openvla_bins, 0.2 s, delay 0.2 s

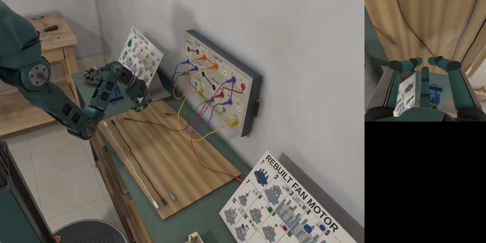R -197 -69 1353, 6 66 75, -99 12 -3, 16, tips 0 -16 153, 14 8 153, -14 8 153. Base. Camera 1766, 2 -77 -63

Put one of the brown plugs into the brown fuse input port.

128 128 128 127 128 128 27 128 128 128 128 128 128 128 128 128 128 128 128
